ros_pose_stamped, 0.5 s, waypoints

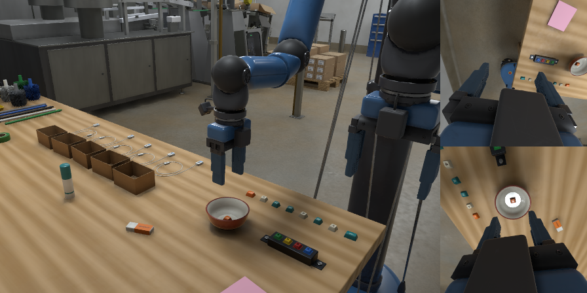R 576 -145 136, 1 0 -100, 100 0 1, 58. L 610 187 255, 0 0 -100, 0 -100 0, 94. Camera 1139 302 507, -70 -59 -39, -65 76 1
right_pose: {position: {x: 0.5758, y: -0.1446, z: 0.1360}, orientation: {x: 0.708, y: 0.707, z: 0.004, w: 0.003}}
right_gripper: {position: 0.0577}
left_pose: {position: {x: 0.6099, y: 0.1867, z: 0.2554}, orientation: {x: 1.000, y: 0.000, z: 0.000, w: 0.000}}
left_gripper: {position: 0.0940}

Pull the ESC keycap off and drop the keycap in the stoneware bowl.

right_pose: {position: {x: 0.5759, y: -0.1445, z: 0.1619}, orientation: {x: 0.708, y: 0.707, z: 0.000, w: -0.001}}
right_gripper: {position: 0.0937}
left_pose: {position: {x: 0.6102, y: 0.1868, z: 0.2554}, orientation: {x: 1.000, y: 0.000, z: 0.000, w: 0.000}}
